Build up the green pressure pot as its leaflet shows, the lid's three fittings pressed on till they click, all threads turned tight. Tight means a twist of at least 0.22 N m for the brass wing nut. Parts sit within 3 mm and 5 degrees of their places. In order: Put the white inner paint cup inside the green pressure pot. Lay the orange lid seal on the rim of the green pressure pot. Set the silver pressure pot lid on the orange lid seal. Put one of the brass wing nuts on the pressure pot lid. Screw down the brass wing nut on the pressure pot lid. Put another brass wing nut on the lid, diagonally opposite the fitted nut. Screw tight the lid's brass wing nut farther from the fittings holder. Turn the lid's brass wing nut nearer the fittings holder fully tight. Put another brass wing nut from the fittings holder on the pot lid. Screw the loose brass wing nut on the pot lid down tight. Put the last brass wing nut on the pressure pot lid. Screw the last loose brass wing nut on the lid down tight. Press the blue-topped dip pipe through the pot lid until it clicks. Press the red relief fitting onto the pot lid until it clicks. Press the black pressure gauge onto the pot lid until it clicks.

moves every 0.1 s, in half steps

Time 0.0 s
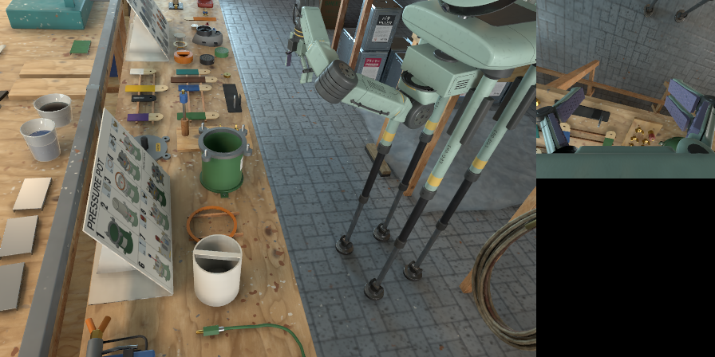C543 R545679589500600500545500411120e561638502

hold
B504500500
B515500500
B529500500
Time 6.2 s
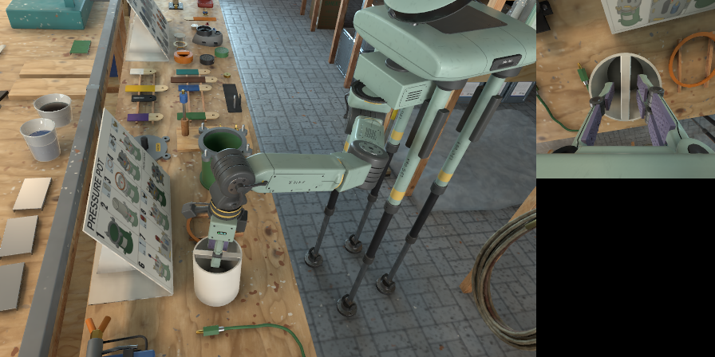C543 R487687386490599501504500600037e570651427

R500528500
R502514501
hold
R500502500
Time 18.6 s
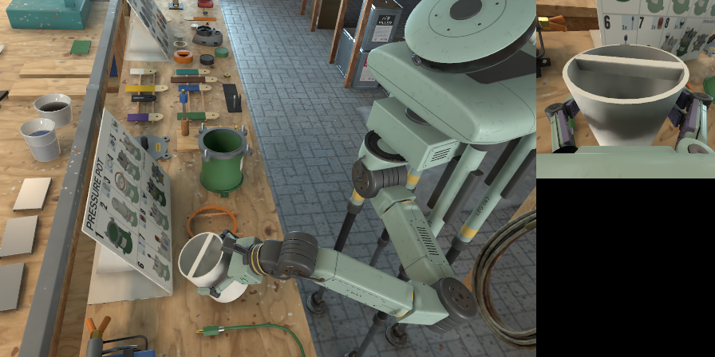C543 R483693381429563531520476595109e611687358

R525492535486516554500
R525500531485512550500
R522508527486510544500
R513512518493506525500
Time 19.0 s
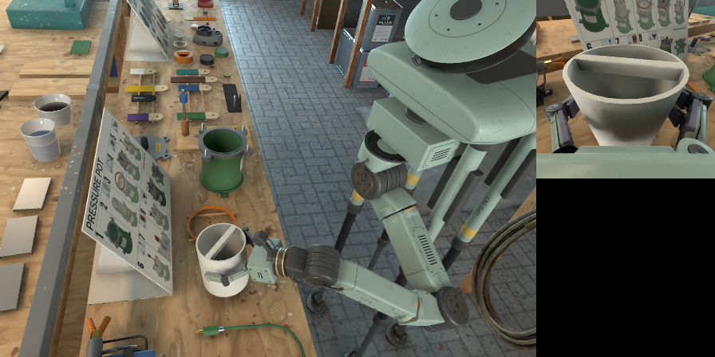C543 R488693389412535533535500594109e623711369

R502514505
R500512500500500500500
hold
hold
R500500500
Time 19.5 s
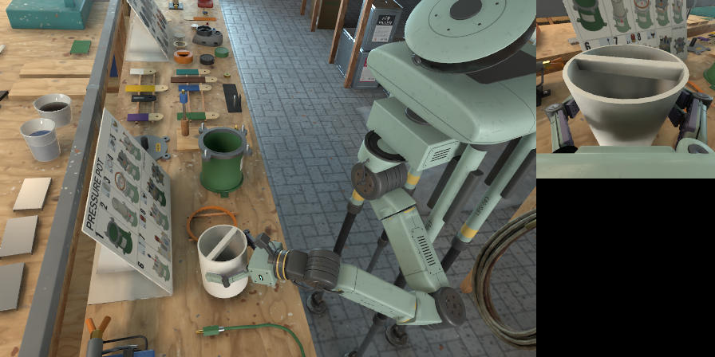C543 R488695389412534533535500594109e624715372

hold
hold
hold
R500506500500500504500
R500514500503500508500
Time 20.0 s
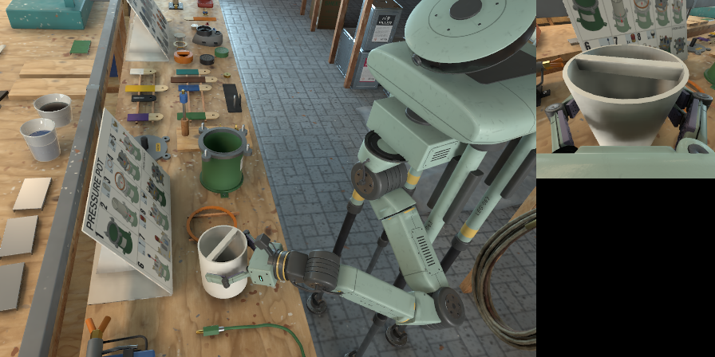C543 R488696389411532533535501594109e624716373

R500520500505500510500
R500520500505500510500
R500516500502500507500
R500512500
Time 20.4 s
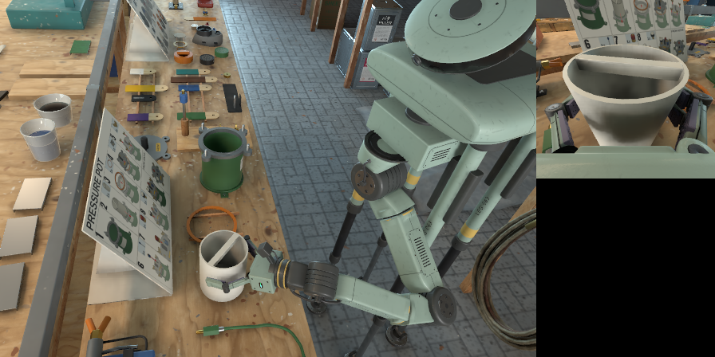C543 R488700389409525533535501594109e625724379

R500508500500500500500
R500506500
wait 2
R500500500
hold
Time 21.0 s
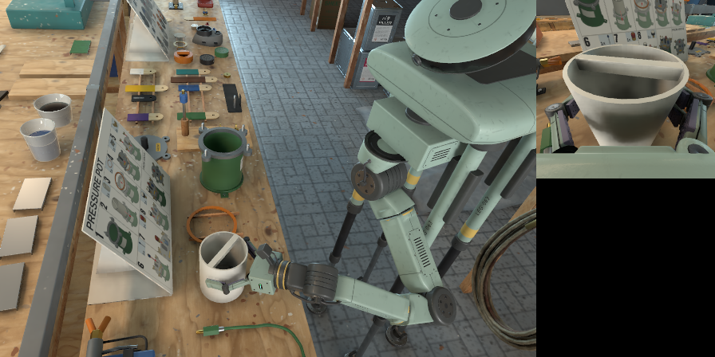C543 R488701389409525533535500594109e625725379

hold
hold
R500500500500500500512
hold
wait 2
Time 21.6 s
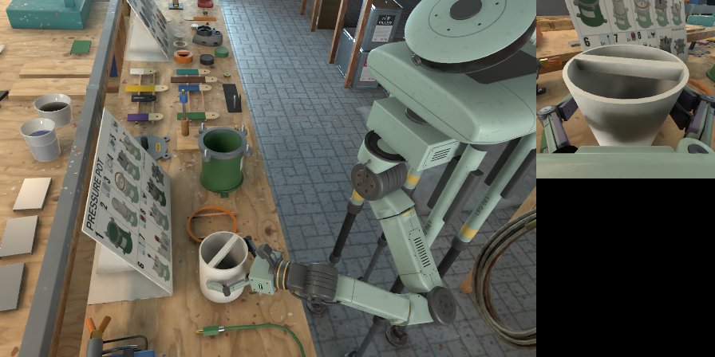C543 R488701389409525533535500594120e625725379

hold
hold
R500490500
R500470500
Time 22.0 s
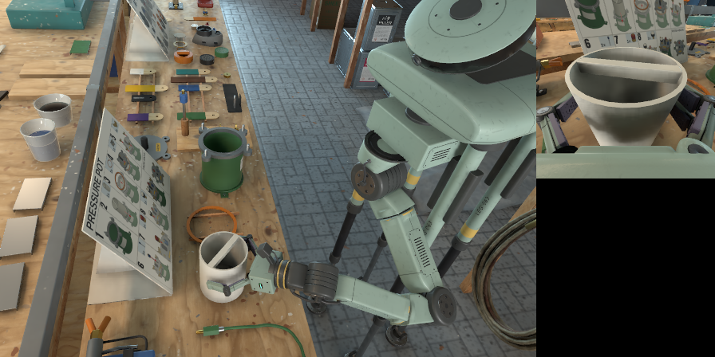C543 R488699389409525533535500594120e625725379

R499448502
R499430502
R501422498501498496500
R501416498508494484500
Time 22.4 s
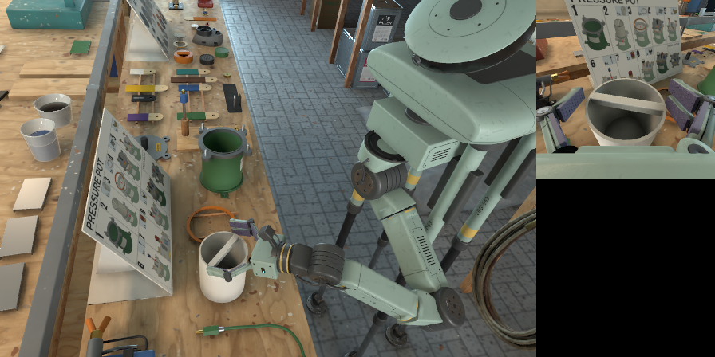C543 R488684389410528533533498594120e623714371

R502422501514488469460
R502444501519482456460
R500468500521476450460
R501490498519470449460
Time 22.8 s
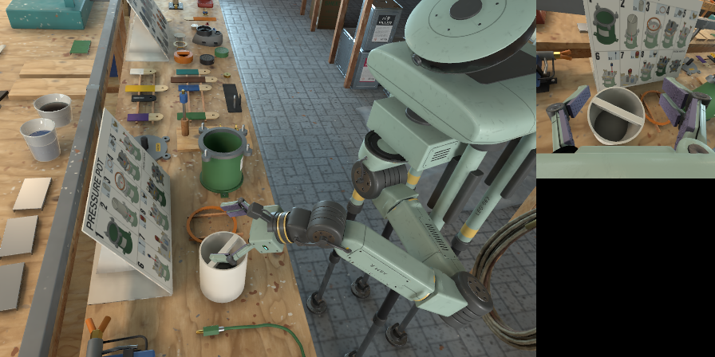C543 R489673389419553525514476596103e619684360

R503502499517468451460
R503504499515464450460
R501504496512460451460
R503504499511458455460
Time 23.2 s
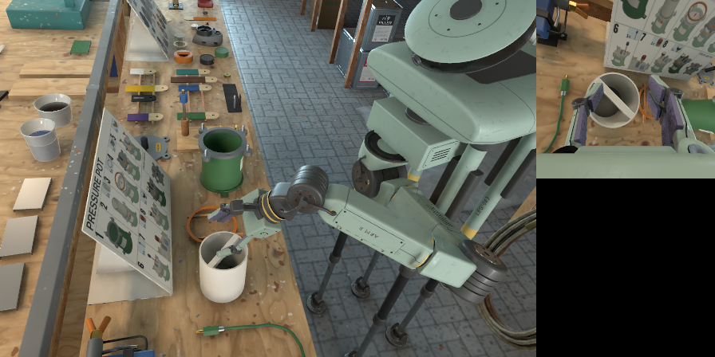C543 R489674389439578512476467591066e612656359

R503504499507458458466
R503504499503456458500e434420516
R503504499500452460500e417460505
R503502497497450463500e408484499
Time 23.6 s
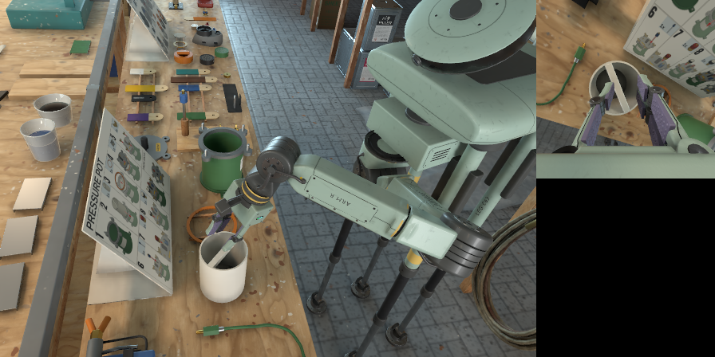C543 R490675388461592499442476578037e597639361

R503504497492450465500e404494500
R503508499489450466500e411478514
R500514500489456472500e434464522
R500516500493476485500
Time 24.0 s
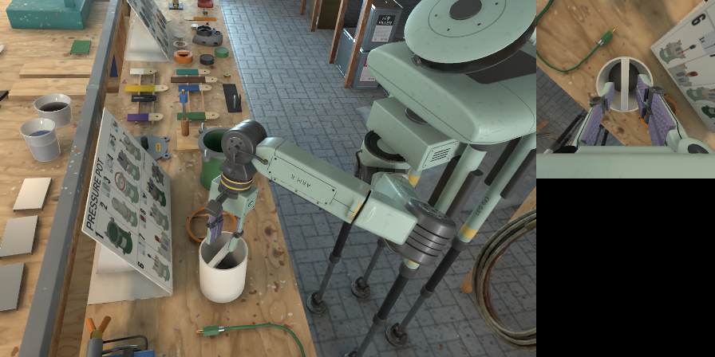C543 R490677388489598482413499550037e580635364

R502516501498494495500
hold
R500504500
R500502500
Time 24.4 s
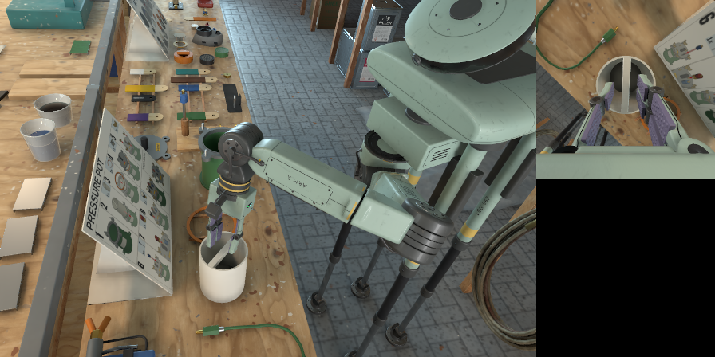C543 R490679388490598482413500549037e578634364

hold
hold
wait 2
R498514499500504500500
R498532499499506502500
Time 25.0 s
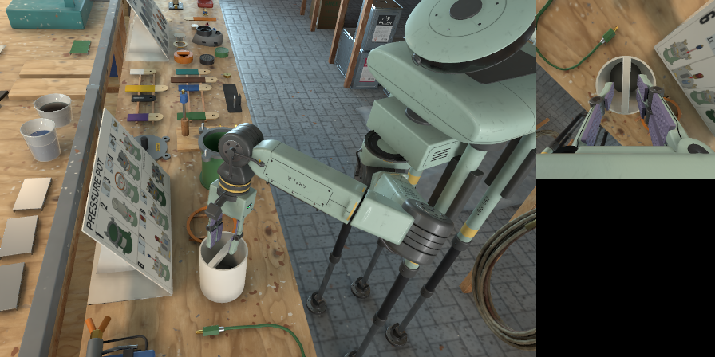C543 R490679388490598482413500549037e578635364

R500550500499506502500
R500558500
R500544500
R499522502
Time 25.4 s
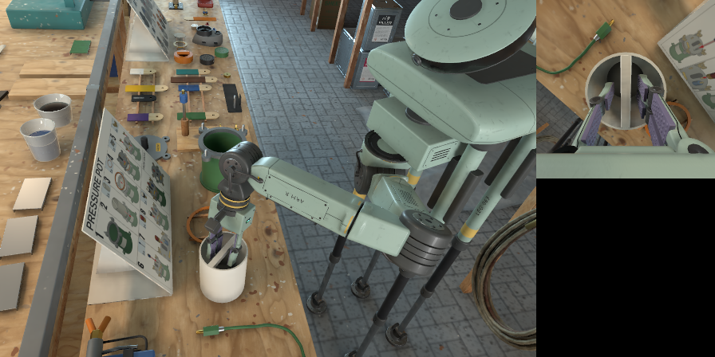C543 R490691388489598482415500552037e579640361

R500508500
hold
hold
R500500500500500500463
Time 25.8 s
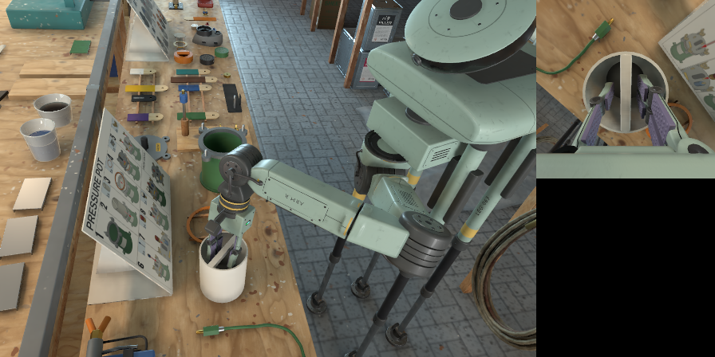C543 R490692388489598482415500552037e579640361

hold
hold
hold
hold
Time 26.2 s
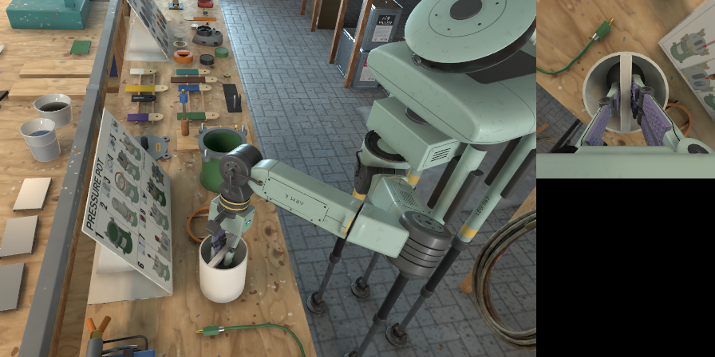C543 R490692388489598482415500552013e579640361

hold
hold
hold
hold
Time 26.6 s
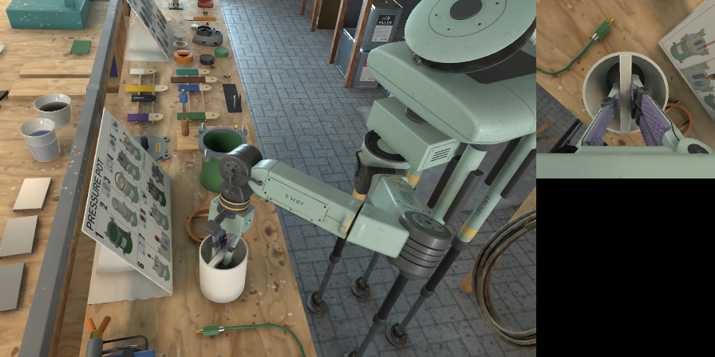C543 R490692388489598482415500552013e579640361

hold
R499478502501504498500
R497452507501510498500
R490428526501524498500
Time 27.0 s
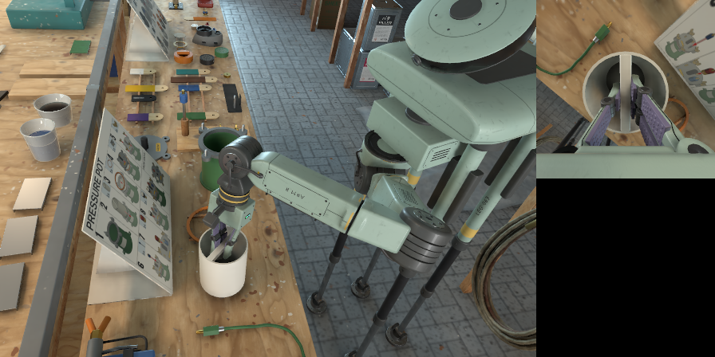C543 R490685389489598483418500557013e579638362

R485416546503536499500
R481410555503538499500
R478410558500540500500
R477410560500540500500e455476524
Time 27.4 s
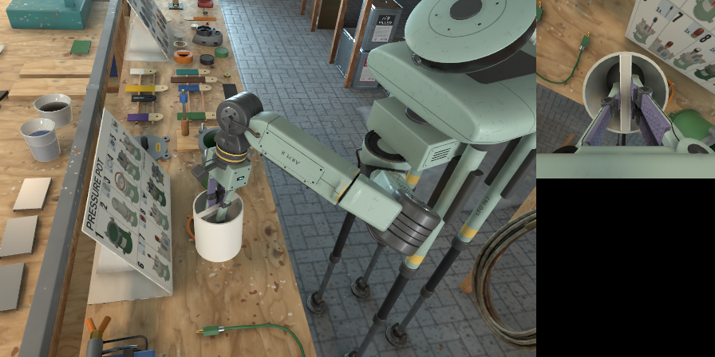C543 R485665402485598488439500579013e572632366

R480412559500540500500
R478412558500540500500
R478412558499540502500
R480414559499540502500
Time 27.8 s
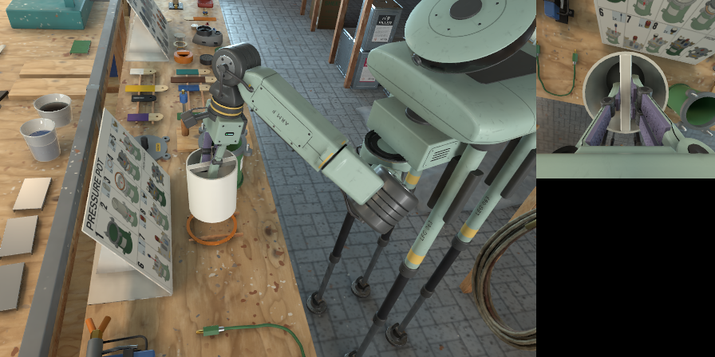C543 R480645415482598493466500594013e561625373

R481422555499538504500
R486460537501526503500
R494500517
R497512503500504500500
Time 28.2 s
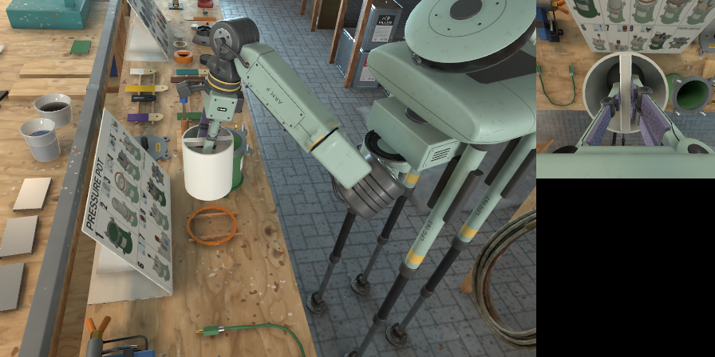C543 R478639421480598497482500598013e555622378

R500506500
hold
hold
hold
B498497500
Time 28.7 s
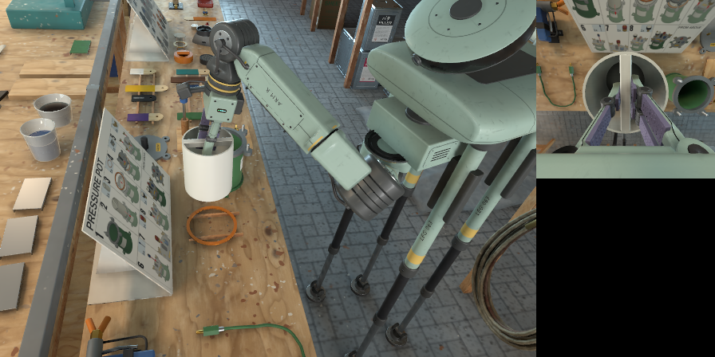C543 R478639421480598496482500598013e555623378

B495491500
B492484500
B488478500
B485473500
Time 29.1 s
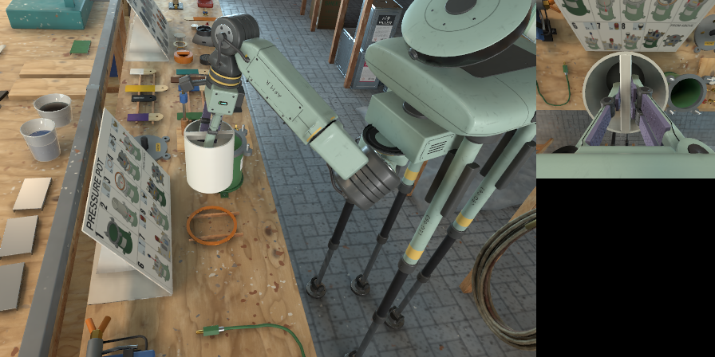C543 R478639430480598497482500598013e556623385

B483468500
B481465500
B479462500
B478460500
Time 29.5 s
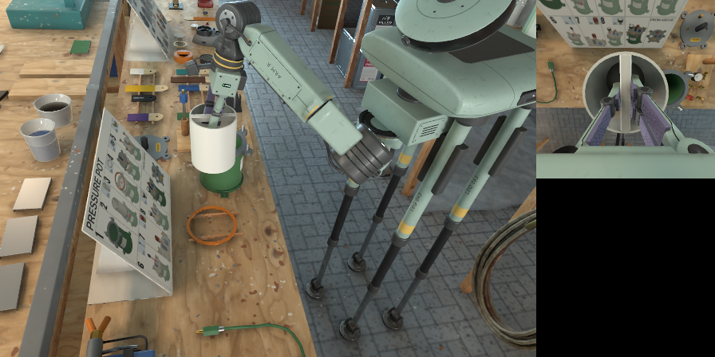C543 R479639448480598496482500598013e556623402

B478460500
B478460500
B480462500
B481464500
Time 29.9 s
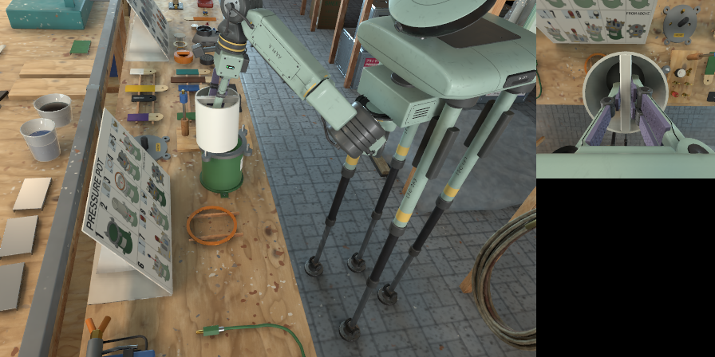C543 R480639468480598496482500598013e557623422

B482466500
B484471500
B487476500
B490483500
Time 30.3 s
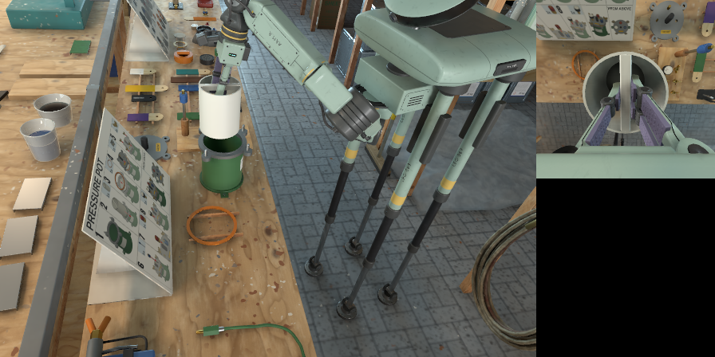C543 R480639481480598496482500598013e558623437

B493488500
hold
hold
hold
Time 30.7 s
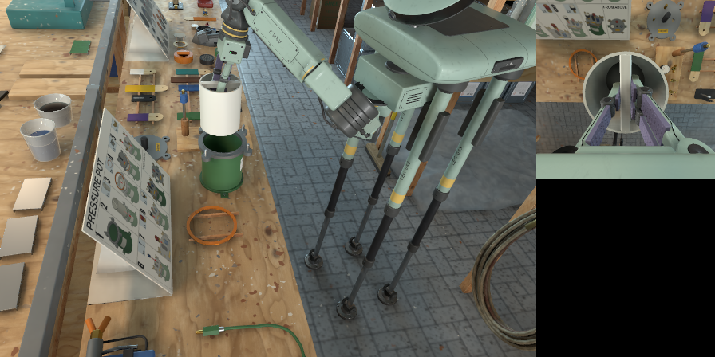C543 R481639484480598496482500598013e558623441

hold
hold
hold
hold
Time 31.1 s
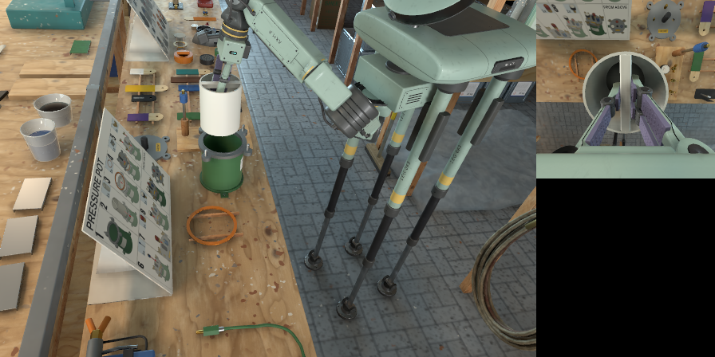C543 R481639484480598496482500598013e558623441

R504518501
R509536504
R507534503
R504520501
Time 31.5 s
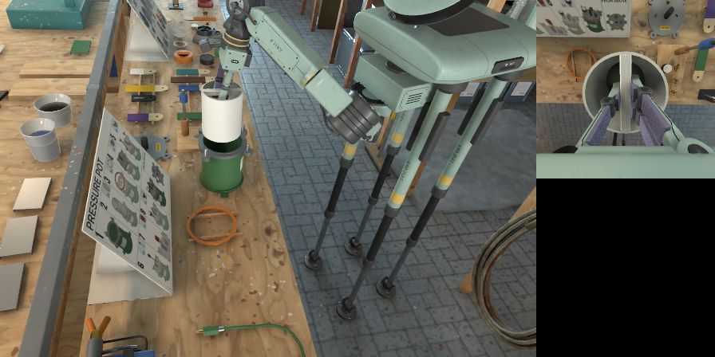C543 R482645485480598496482500598013e559625438

R504510501
R502506501
hold
hold
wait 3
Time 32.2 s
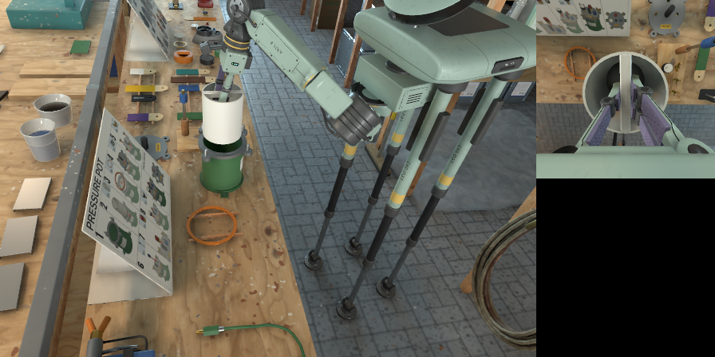C543 R482646485480598496482500598013e559626438

R502510501
R504520501499502502500
R504528500
R503528499
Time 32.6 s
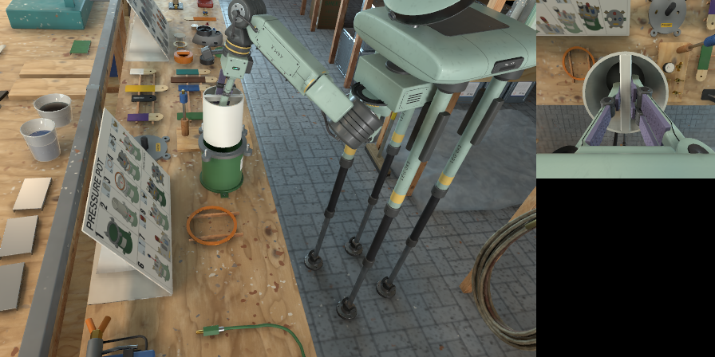C543 R483650485479598496483500599013e560628436

R503524499
R502520501
R500516500
R500512500
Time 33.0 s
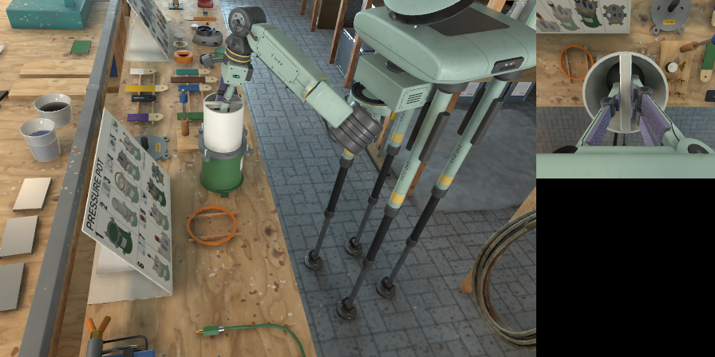C543 R483655485479598496483500599013e561630435

R500506500
R500500500499500502500
hold
hold
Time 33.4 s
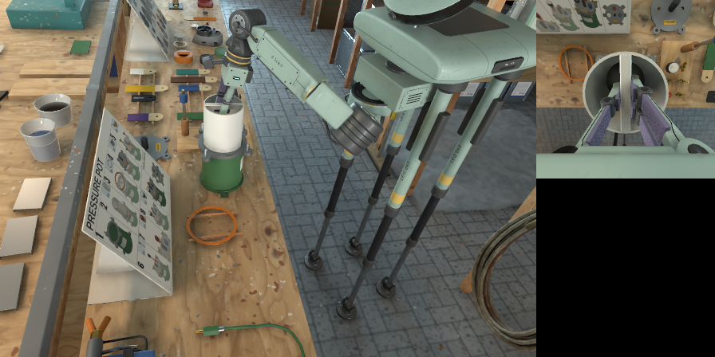C543 R483656485478598496483500599013e561630434

R500524500
R500550500
R500568500
R500574500
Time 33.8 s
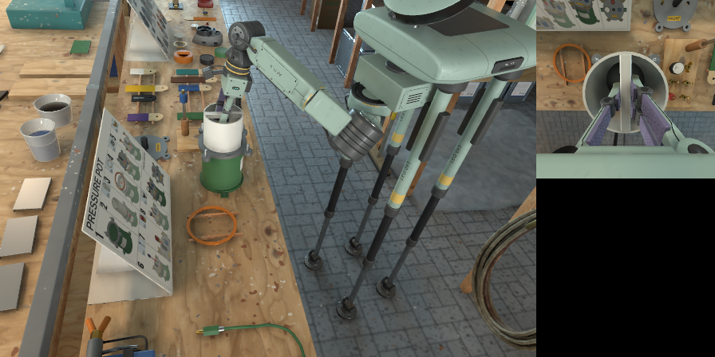C543 R483665485478598496483500599013e562634432

R502578501
R502580501e499544480
R500572500e497540484
R500564500
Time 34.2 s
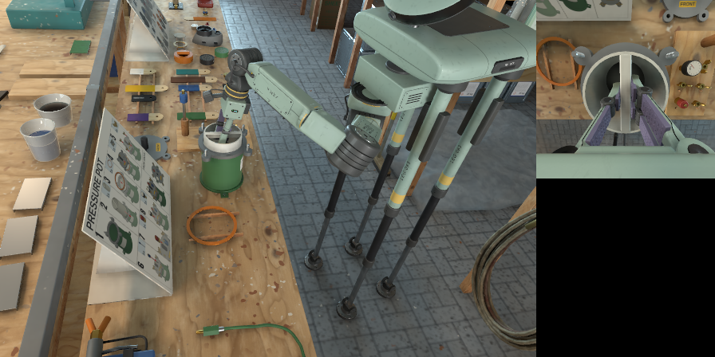C543 R483682485478598496483500599013e562642428

R502544501
R500524500
R501512498
R501508498
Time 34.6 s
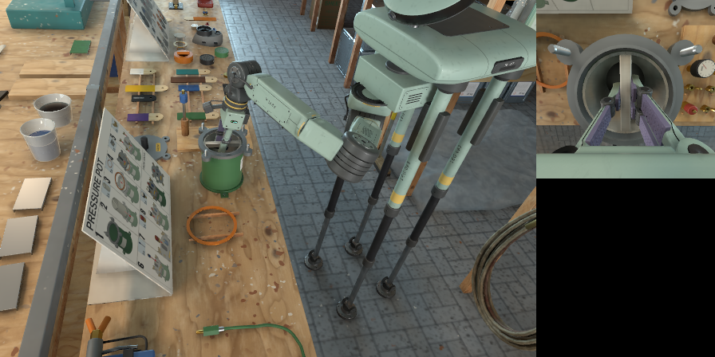C543 R483689485478598496483500599013e562645427

R500504500
hold
hold
R500500500
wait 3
R500500500500500500516
hold
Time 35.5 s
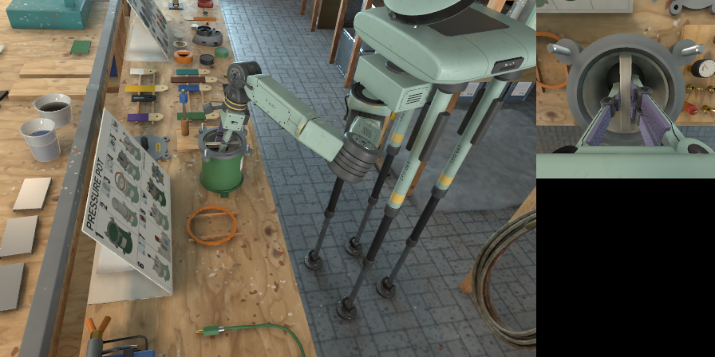C543 R483690485478598496483500599013e562645427

hold
hold
hold
hold
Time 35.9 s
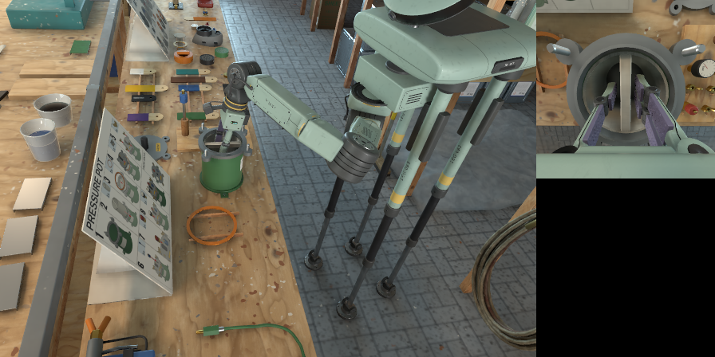C543 R483690485478598496483500599029e562645427

R500490500
R500466500
R500444494500496500492
R501432479503484497500
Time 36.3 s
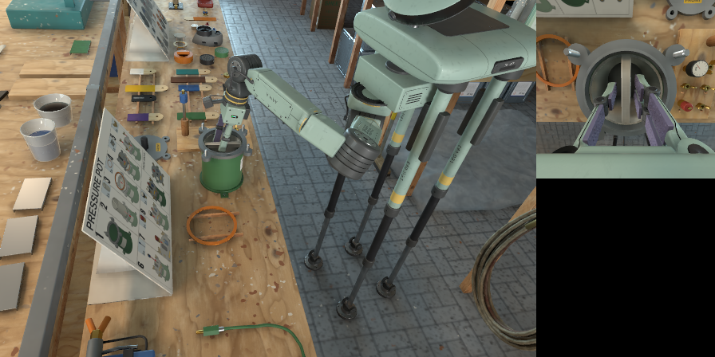C543 R483683484478598496482500598029e562642428

R501438453508468497500
R497466413510452495500
R493494384513440494500
R483504376514436492500
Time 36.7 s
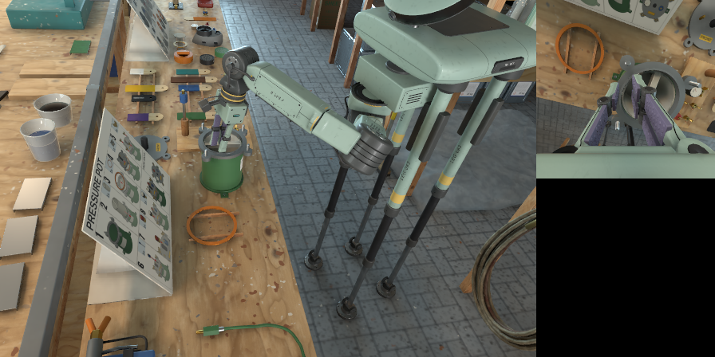C543 R483674470482598497456495589021e569639427

R469504379510436491500
R454504384507434492500
R442510394507434494500
R432526408505432493500e435512518
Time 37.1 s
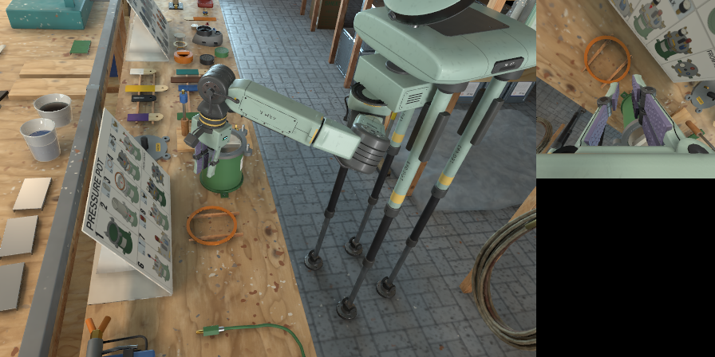C543 R475675444490599499418492557021e565639428

R436548427503434493500
R455578455503438493500
R478594479502446494500
R492602493500452496500
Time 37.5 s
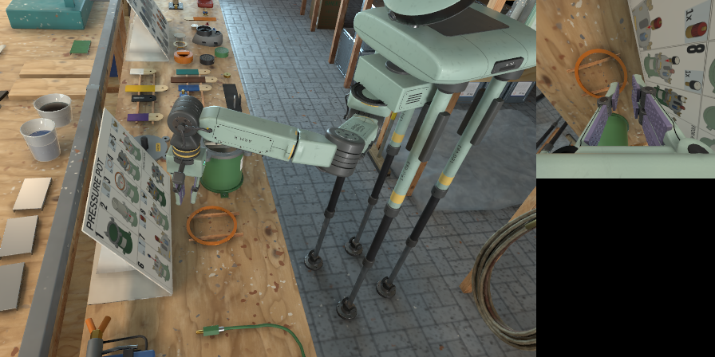C543 R464691430497600500400497507021e554645430

R497590501500460496500
R499566502501472498500
R500540500500484500500
R500518500498492499500
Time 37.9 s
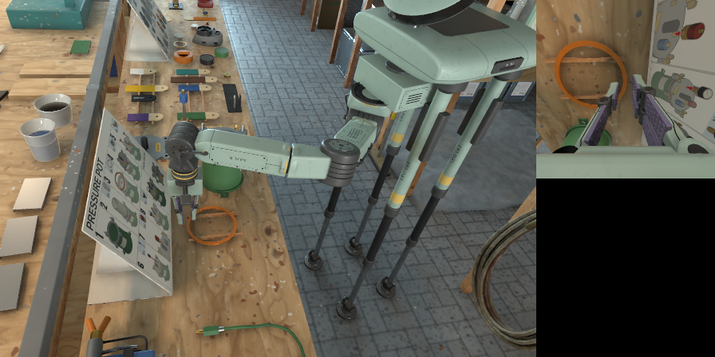C543 R463706430500600500401500484021e554651428

R499508502
R499504502
hold
hold
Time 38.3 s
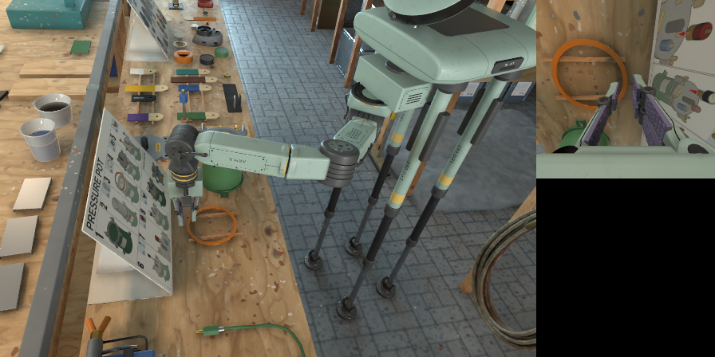C543 R463707430500600499401500483021e554651429

R500500500
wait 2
R500518500503498499500
R502534501
R500536500
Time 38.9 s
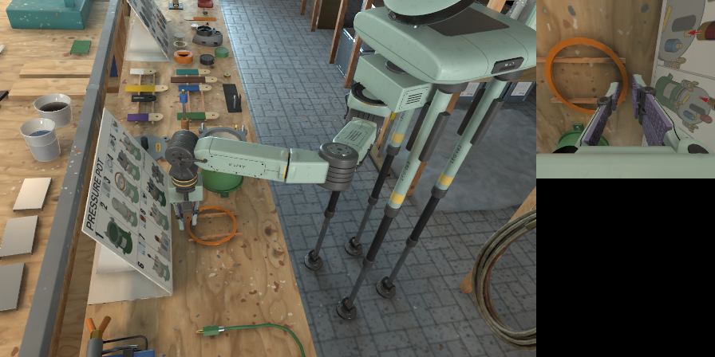C543 R464712430500600500402501482021e554654428

R500524500
R500516500
R501510498
hold
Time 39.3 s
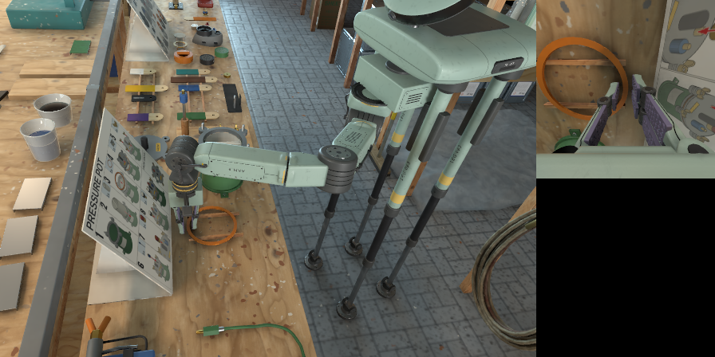C543 R464715430500600500402501482021e554655428

hold
R500500500500500500480
hold
hold
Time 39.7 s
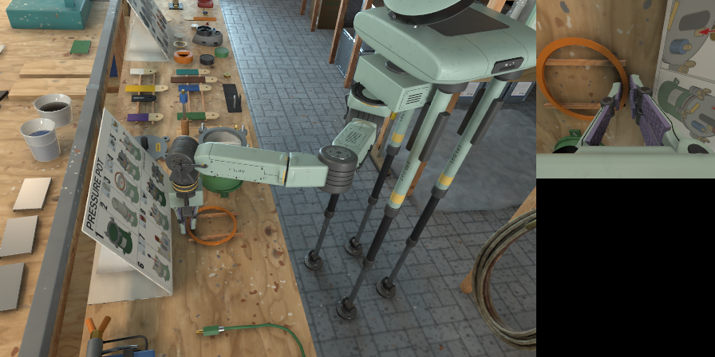C543 R464715430500600500402501482010e554655427

hold
hold
hold
hold
